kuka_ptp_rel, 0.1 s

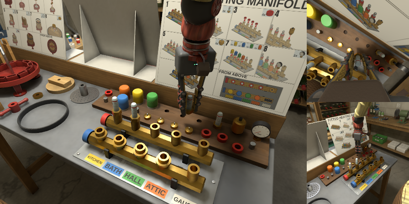R joints 33 28 33 79 0 39 -51, 561 -336 957, 1 -1 -100, 31 -95 1, 25. Torso joints 325. Base. Camera 86 -332 1322, 78 17 -60, 21 -98 -2

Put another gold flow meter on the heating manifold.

PTP_REL {A1 -0.34, A2 -2.19, A3 0.65, A4 2.32, A5 0.07, A6 -0.62, A7 -10.62}
GRIP(17.6)
